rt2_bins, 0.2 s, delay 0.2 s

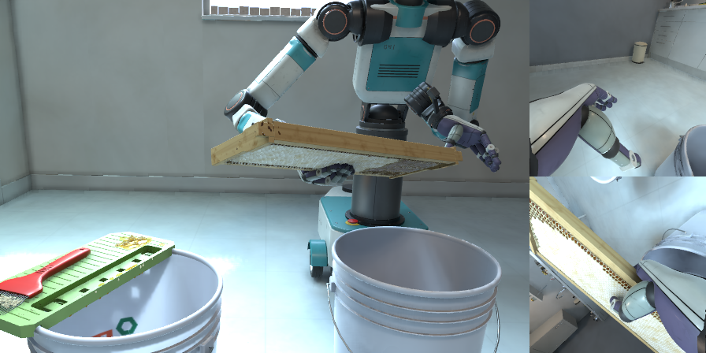R 643 -250 565, 70 50 51, 56 6 -83, 22, tips 17 44 119, 21 83 123, 4 80 126, -12 78 120, -28 78 107. L 383 121 496, 65 -12 -75, -18 -98 0, 93, tips 15 10 122, 21 -103 119, 4 -105 123, -13 -106 119, -28 -102 98. Camera 1421 -374 705, -97 0 -24, 0 100 2

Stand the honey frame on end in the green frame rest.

0 126 112 138 125 112 102 236 128 128 128 128 128 128 128 128 128 128 128 128 128 128 128 129 127 128 128 128 128 0 128 128 128 128 128 128 128 128 128 128 128 128 128 128 128
